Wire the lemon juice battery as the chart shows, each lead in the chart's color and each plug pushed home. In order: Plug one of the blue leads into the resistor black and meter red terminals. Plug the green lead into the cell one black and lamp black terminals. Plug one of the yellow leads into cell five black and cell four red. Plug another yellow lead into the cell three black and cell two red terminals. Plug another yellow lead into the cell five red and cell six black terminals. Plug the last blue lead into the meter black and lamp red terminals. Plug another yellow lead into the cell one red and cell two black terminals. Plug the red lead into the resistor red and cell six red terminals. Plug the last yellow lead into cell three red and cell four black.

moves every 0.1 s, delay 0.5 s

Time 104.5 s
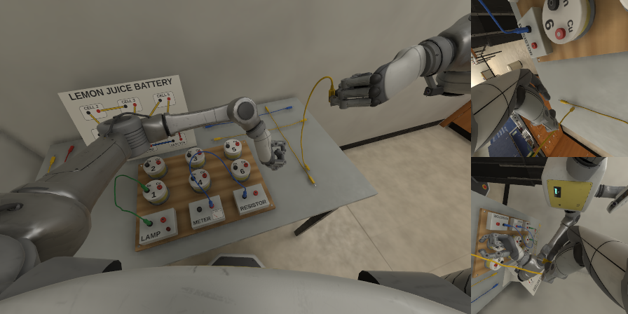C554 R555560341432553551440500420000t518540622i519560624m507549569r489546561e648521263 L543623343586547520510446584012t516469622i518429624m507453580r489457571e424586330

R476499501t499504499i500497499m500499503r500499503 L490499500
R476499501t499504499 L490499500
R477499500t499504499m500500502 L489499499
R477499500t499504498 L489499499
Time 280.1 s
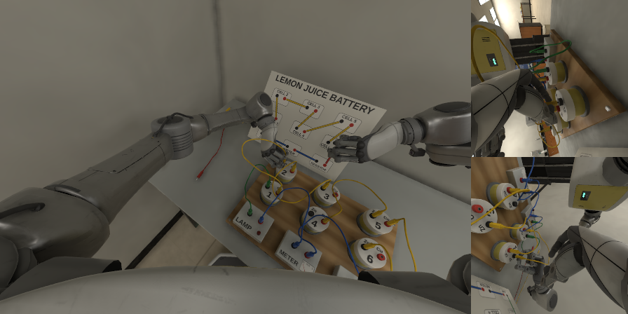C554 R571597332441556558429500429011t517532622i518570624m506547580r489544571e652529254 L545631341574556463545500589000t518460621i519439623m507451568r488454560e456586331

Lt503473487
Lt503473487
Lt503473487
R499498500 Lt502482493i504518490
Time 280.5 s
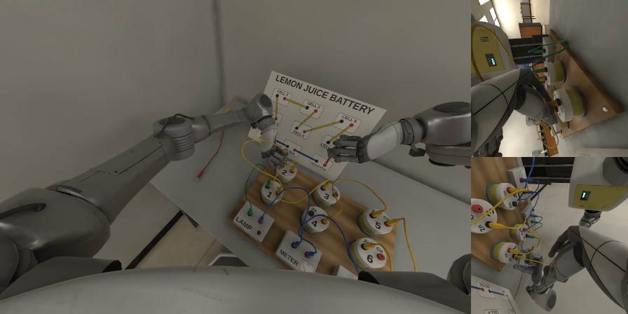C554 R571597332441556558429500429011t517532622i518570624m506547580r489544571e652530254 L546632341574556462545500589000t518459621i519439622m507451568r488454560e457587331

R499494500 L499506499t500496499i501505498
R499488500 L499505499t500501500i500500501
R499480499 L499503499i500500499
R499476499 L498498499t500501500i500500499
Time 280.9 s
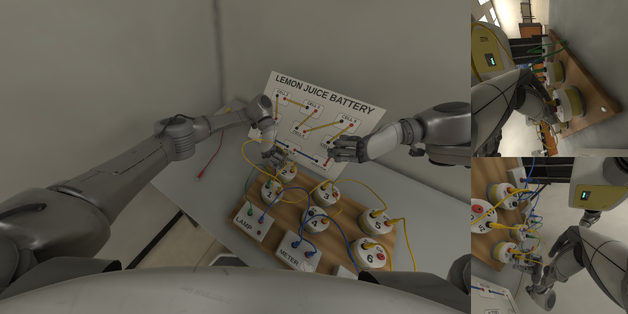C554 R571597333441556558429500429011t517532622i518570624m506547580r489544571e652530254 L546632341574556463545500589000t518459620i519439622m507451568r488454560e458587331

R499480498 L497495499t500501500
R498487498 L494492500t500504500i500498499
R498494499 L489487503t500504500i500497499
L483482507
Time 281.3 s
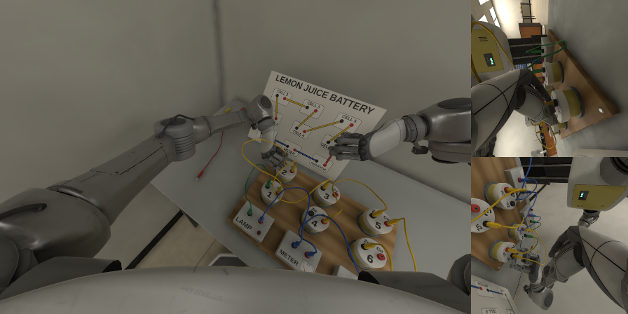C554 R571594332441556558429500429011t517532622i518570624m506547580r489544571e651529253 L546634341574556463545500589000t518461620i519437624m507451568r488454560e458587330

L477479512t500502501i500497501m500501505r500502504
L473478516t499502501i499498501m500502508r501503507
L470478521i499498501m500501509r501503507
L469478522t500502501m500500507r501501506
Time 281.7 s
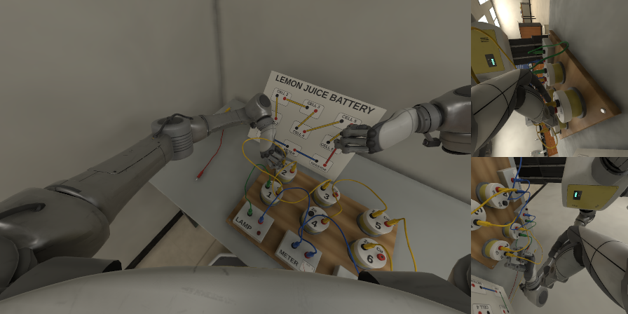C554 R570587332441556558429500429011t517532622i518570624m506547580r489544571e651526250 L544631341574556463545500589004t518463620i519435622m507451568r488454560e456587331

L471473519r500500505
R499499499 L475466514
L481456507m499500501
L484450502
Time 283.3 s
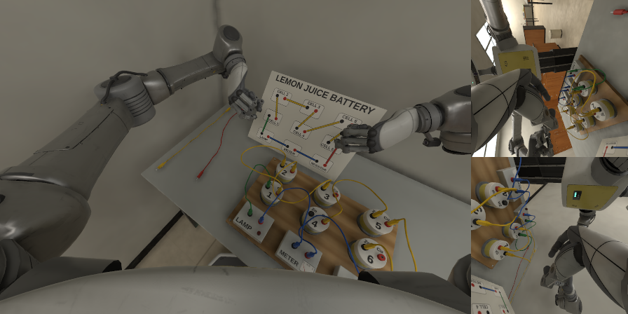C554 R571587332441556558429500429011t517532622i518570624m506547580r489544571e651526250 L517586356574556463545500589009t517468622i518431623m507453580r489457571e433563339

B476499451
B471499441
B470499440
B473499446
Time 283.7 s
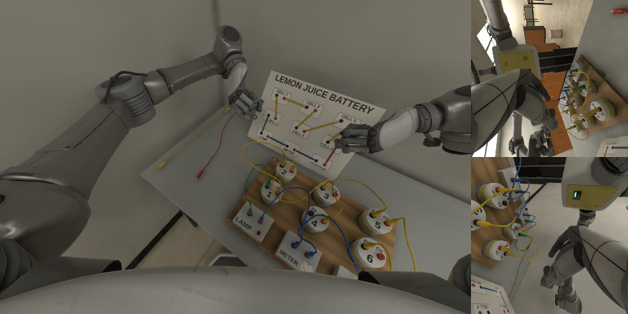C554 R571587332441556558429500429011t517532622i518570624m506547580r489544571e651526251 L517587355574556463545500589009t517468622i518431623m507453580r489457571e433563338

B479499457
B488499474
hold
hold
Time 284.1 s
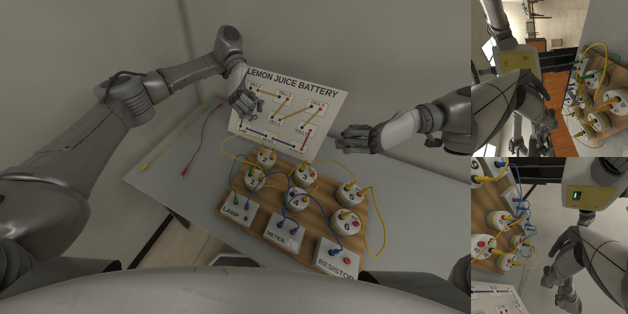C554 R571587331441556558429500429011t517532622i518570624m506547580r489544571e650525254 L517586355574556463545500589009t517468622i518431623m507453580r489457571e430563339

hold
hold
hold
hold
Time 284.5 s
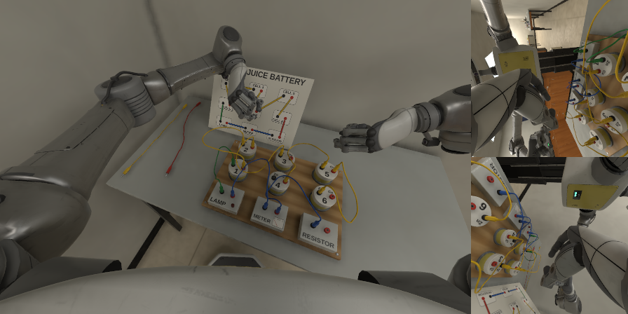C554 R570586333441555559429500429011t517532622i518570624m506547580r489544571e651526253 L517586356574556463545500589009t517468622i518431623m507453580r489457571e433564340

hold
hold
L495501499499498501500
L490503497498496504500
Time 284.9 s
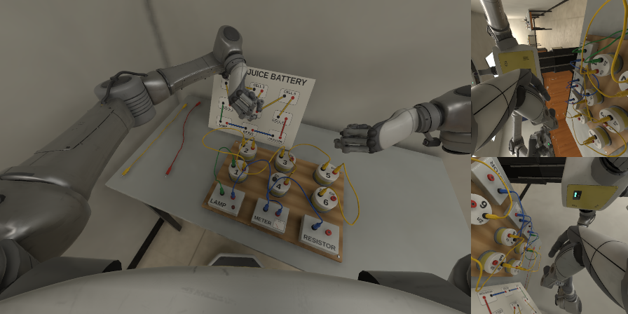C554 R571587332441556558429500429011t517532622i518570624m506547580r489544571e651526250 L517586355574556463545500589009t517468622i518431623m507453580r489457571e434563338

L482507496497492507500
L477510496496489509500
L473512497495487511500
L471513497494487512500
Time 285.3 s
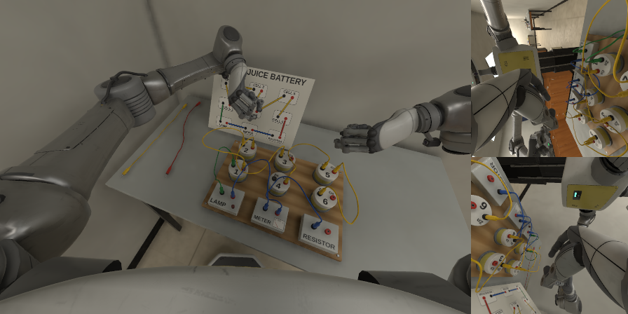C554 R571587332441556558429500429011t517532622i518570624m506547580r489544571e651526250 L517587356574556463545500589009t517468622i518431623m507453580r489457571e433563339

L471513497494486512500
L471511496494486511500
L471510496494486511500
L471510496494487512500
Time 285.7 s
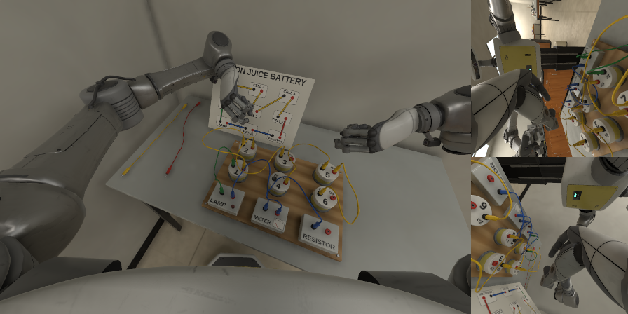C554 R571587332441556558429500429011t517532622i518570624m506547580r489544571e651526250 L509590355572563469532509594009t517468622i518431623m507453580r489457571e425565337

L470510497494487512500
L470510497495487512500
L471509497495486511500
L471510497494486511500
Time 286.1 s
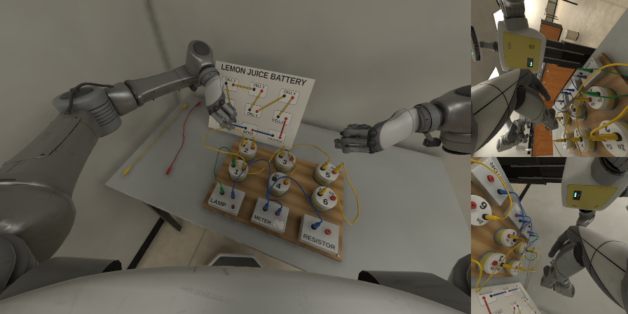C554 R571587332441556558429500429011t517532622i518570624m506547580r489544571e651526250 L497596354565573478509522597009t517468622i518431623m507453580r489457571e411567333

L471510497494487512500
L471510497494487512500
L471510497495486512500
L471510498495486512500
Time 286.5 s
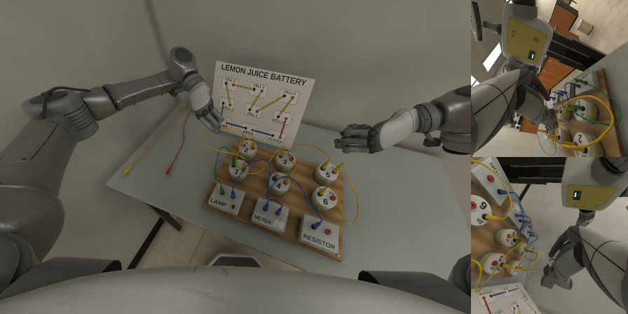C554 R571587332441556558429500429011t517532622i518570624m506547580r489544571e652526250 L485601354555582484485529595009t517468622i518431623m507453580r489457571e399567328

L471510498494487511500
L472510498494487511500
L472511497494486512500
L472512497495486512500
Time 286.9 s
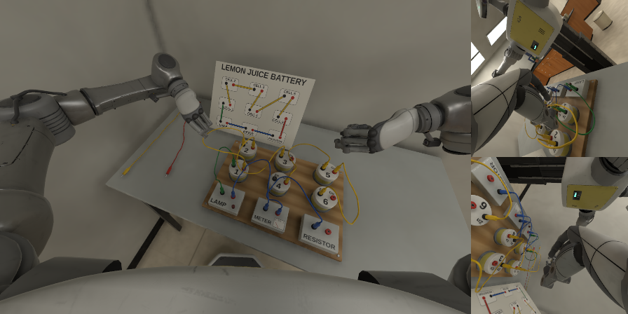C554 R571587332441556558429500429011t517532622i518570624m506547580r489544571e652526250 L472606353543589487461532586009t517468622i518431623m507453580r489457571e388565323

L474514498495486512500
L476516499495487512500
L477518499494487512500
L477519499494486512500
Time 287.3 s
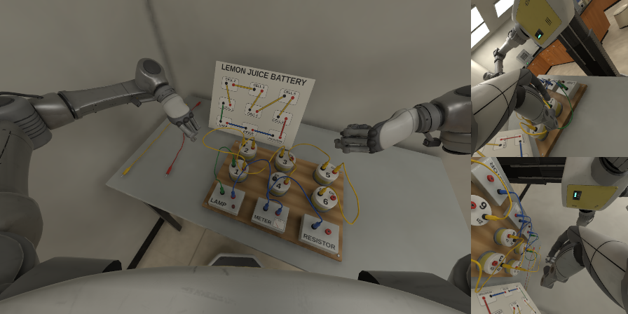C554 R571587332441556558429500429011t517532622i518570624m506547580r489544571e652526250 L460611353530595486439530573009t517468622i518431623m507453580r489457571e380562317

L477521498495486512500
L477521498495486512500
L478520498495486512500
L479520499495487511500
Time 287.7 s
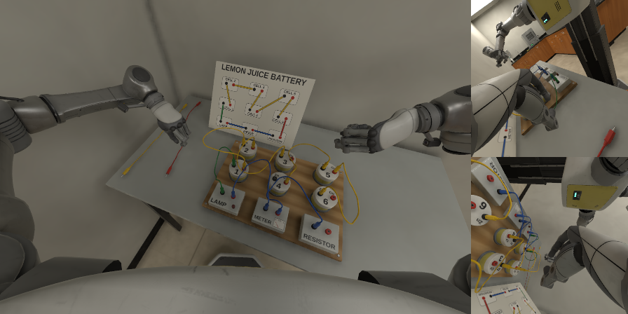C554 R571587332441556558429500429011t517532622i518570624m506547580r489544571e652526250 L448618352515597483421522556009t517468622i518431623m507453580r489457571e374560312

L482523499496489509500
L486526499497492507500
L492529499498496505500
L497528499
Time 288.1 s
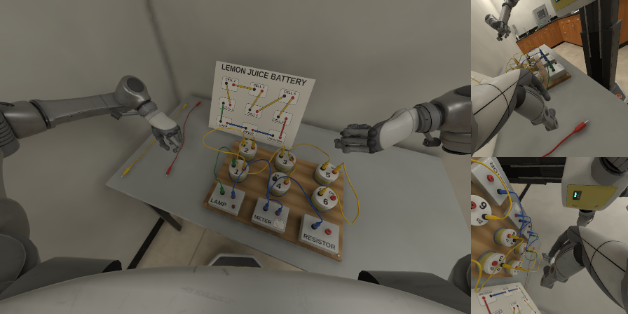C554 R571587332441556558429500429011t517532622i518570624m506547580r489544571e652526250 L438627352502597476408511536009t517468622i518431623m507453580r489457571e371559309

L500522499
L500514498501500500500
L500506498
hold
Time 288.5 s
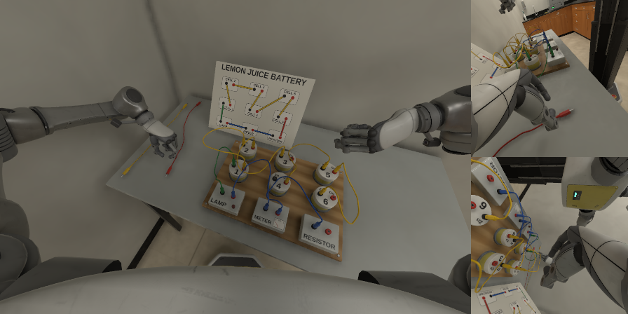C554 R571587332441556558429500429011t517532622i518570624m506547580r489544571e652526250 L431638351494595470402501522009t517468622i518431623m507453580r489457571e370561307

hold
hold
hold
hold
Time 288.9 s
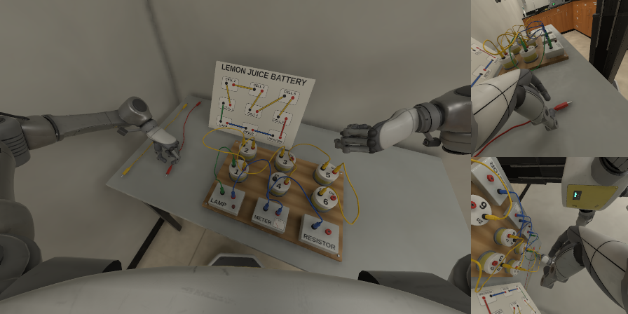C554 R571587332441556558429500429011t517532622i518570624m506547580r489544571e652526250 L431647351493595469402500522009t517468622i518431623m507453580r489457571e372566308

L501499500
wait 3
L499502495
L498506491
L498510486
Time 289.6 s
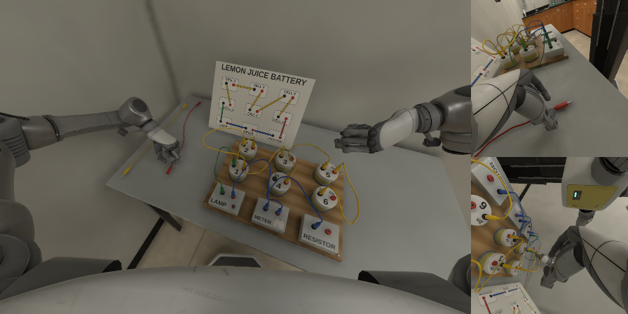C554 R571587332441556558429500429011t517532622i518570624m506547580r489544571e652526250 L431647351493595470402500522009t517468622i518431623m507453580r489457571e372566308

L498512484
L498512488
L498510493
L499508497500499500500
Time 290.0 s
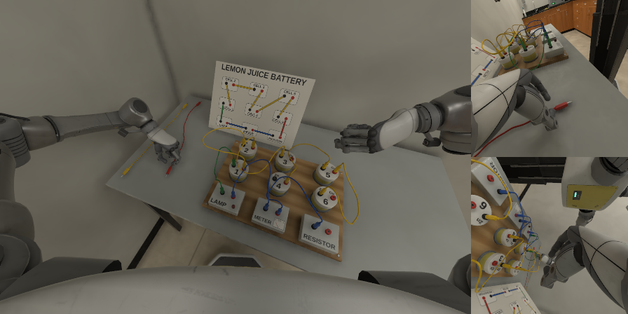C554 R571587332441556558429500429011t517532622i518570624m506547580r489544571e652526250 L431648350493595470402500522009t517468622i518431623m507453580r489457571e371567308

L500505499
hold
Lt500495499i500504499m500500499r500500499
Lt501490498i502509497m500500496r500500497
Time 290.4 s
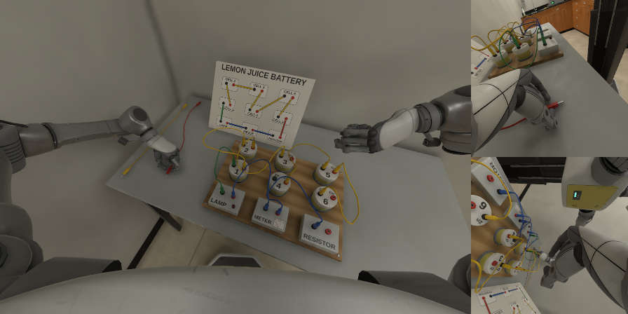C554 R571587332441556558429500429011t517532622i518570624m506547580r489544571e652526250 L430653345493595470402500522009t517468622i518431623m507453580r489457571e370568305

Lt501485496i502513495
Lt500490498i501509497m500500496r500500497
Lt500497500i500502500m500500497r500500497
Lt499500501i500500501m500500497r500500497
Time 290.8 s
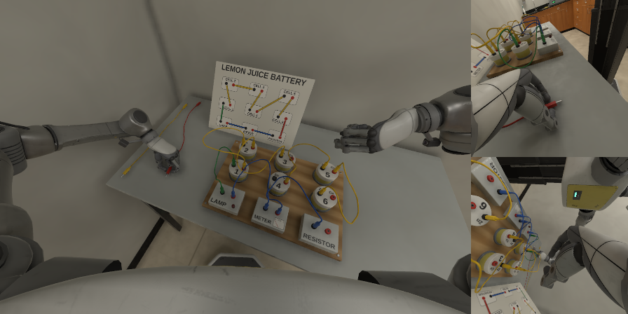C554 R571587332441556558429500429011t517532622i518570624m506547580r489544571e652526251 L430654345493595470402500521009t517468621i518431623m507453580r489457571e369569305

Lt499500501m500500497r500500497
L500501499m500499498r500499498
hold
hold
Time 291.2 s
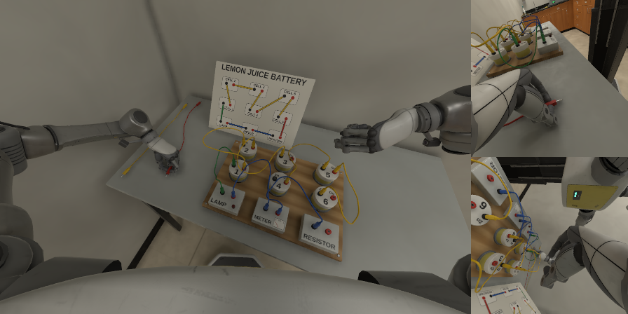C554 R571587332441556558429500429011t517532622i518570624m506547580r489544571e652526251 L430654345493595470402500521000t518461620i519438621m507453575r489457568e370570305

Rt500499500i500501500 L500498499r500499500
L500494498t500498500m500500501
Rt500499500 L502487498501501499500t500498500i500502500
Ri499500500 L506479496503502498500t500497500e496485500
L513470493506503496500t500497500i500503500m500500498r500499499e492481496
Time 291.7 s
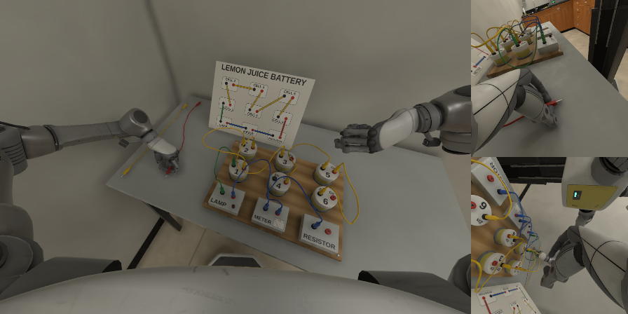C554 R571587332441556558429500429011t517532622i518570624m506547580r489544571e652526251 L430654345493595470402500521001t518462620i519437621m507452572r489456564e370570305

L519463490508505494500t499502501i499498502m500500508r500502507
R500499498 L523460487510506492500t500500501i500501502
L525459486511507491500t500498501i500503501
L516472491508505494500r500500502
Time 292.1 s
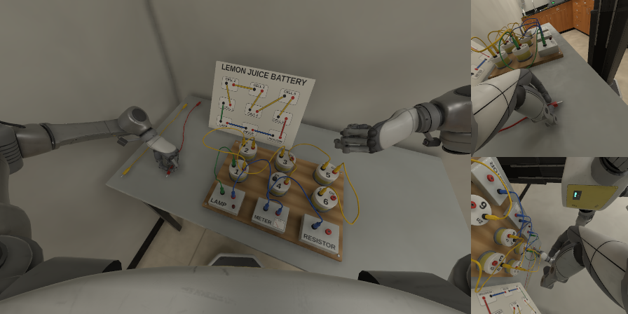C554 R571587332441556558429500429012t516531622i518571624m506547580r489544571e652526250 L431650345494596471402500522000t518460621i519438622m507453572r489455564e369568304

L506489496t501496500i501505500
R499500500 Lt500500501i500501500
Lt500497499i500503498m500500499r500500499
Lt501493498i501506497m500500496r500500497
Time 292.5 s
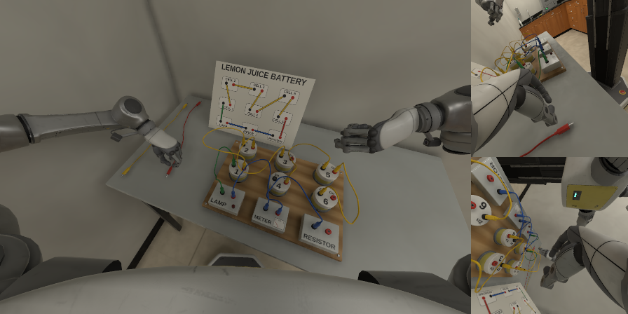C554 R571586332441556558429500429013t516531622i518571624m506547580r489544571e652526250 L440635341501599484405505530000t518460622i519438624m507453579r489457570e364559301

L499499499t501492496i502508496
L499500499t500493497i501507497r500500498
L498503501499499501500t500499499i500501499m500501500
L495507504498499502500t499508500i499492500m500500502r500500502
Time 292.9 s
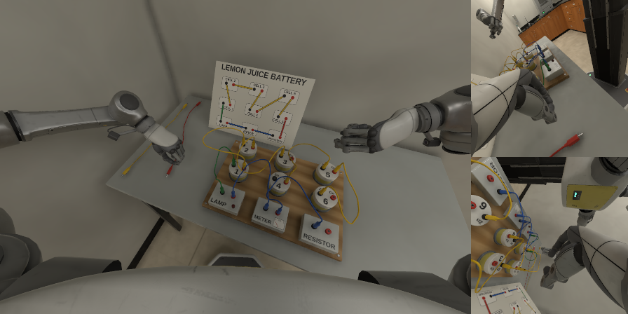C554 R571587332441556558429500429013t516531622i518571624m506547580r489544571e652526250 L443630340504599489406507533000t518457623i519442624m507453580r489457571e362556299

L491512509496498503500t498513501i499487501r500500503
L488517512494496504500i498488501m500500502
L486520514493496505500m500500502
L485521514493496505500
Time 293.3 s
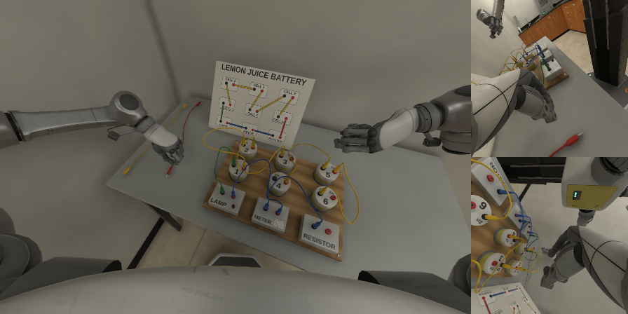C554 R571586332441556558429500429013t516531622i518571624m506547580r489544571e652526251 L443631340504599489406507533000t519455622i520444623m507453576r489457568e362556299

L486521514493496505500
L487519513494496505500
L491514509496497504500
L494508506498498502500
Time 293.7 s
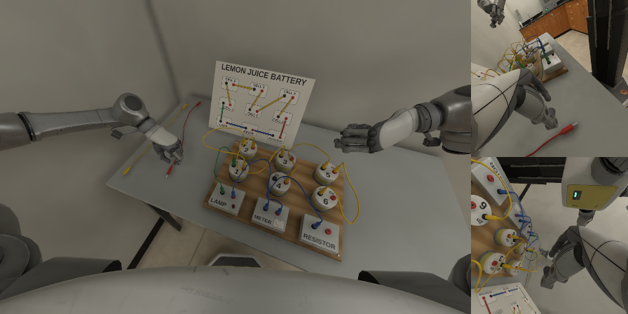C554 R571587332441556558429500429013t516531622i518571624m506547580r489544571e652526250 L438637344500598482404505528009t517467622i518431624m507453579r489457571e365559302

hold
L499500499500500501500
hold
hold
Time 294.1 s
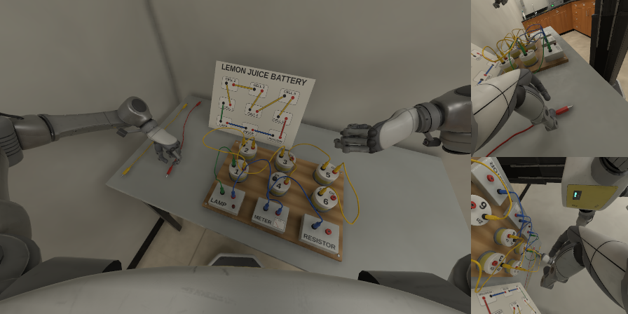C554 R571587332441556558429500429013t516531622i518571624m506547580r489544571e652526250 L432645350495596471403501522010t517468623i518430624m507453580r489457571e370565307

L499502495
L498506491500501500500
L497509486
L498511484500501500500t500499500
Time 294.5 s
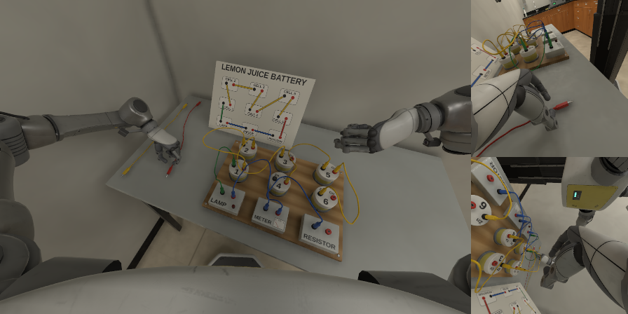C554 R571586332441556558429500429013t516531622i518571624m506547580r489544571e652526250 L431647351493595470402500521010t517468623i518430624m507453580r489457571e372566308

L498511487
L498510493
L499507497
L500505499
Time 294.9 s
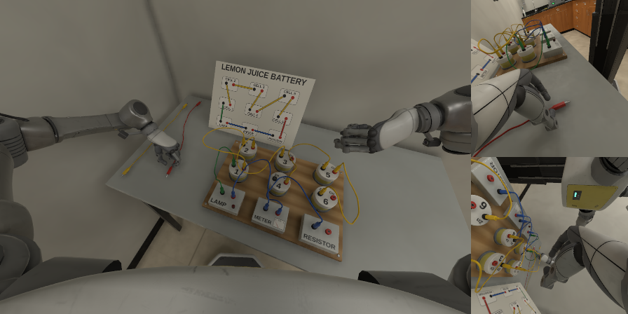C554 R571587332441556558429500429013t516531622i518571624m506547580r489544571e652526250 L431649349493595470402500522010t517468623i518430624m507453580r489457571e371566307

L500504499
Lt500496500i500502500
Li501504500
Lt501496500
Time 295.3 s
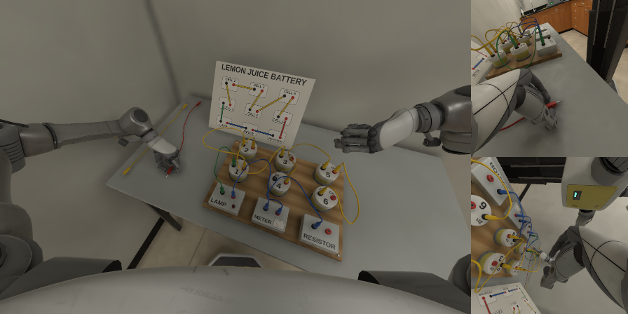C554 R571587332441556558429500429013t516531622i518571624m506547580r489544571e652526250 L430653345493595470403500523010t517467622i518430624m507453580r489457571e370568305

Lt500496501i500504501
Li500503501
Lt501497501i500503501
Lt501496501i500504501
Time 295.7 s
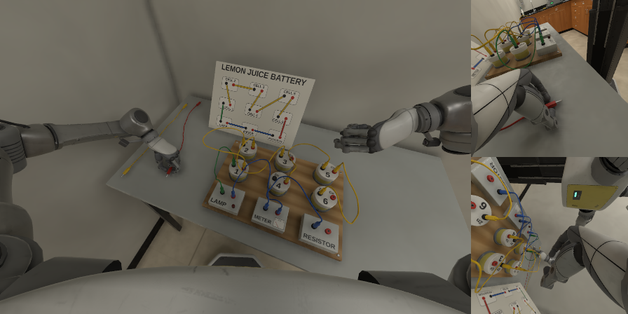C554 R571587332441556558429500429013t516531622i518571624m506547580r489544571e652526251 L430654345493595470403500523008t517466622i518431623m507453580r489457571e370569306

Lt501496500i500499500
Lt500498499i500502499
Lt500496498i500504498m500500498r500499498
Lt500497499m500500496r500500497
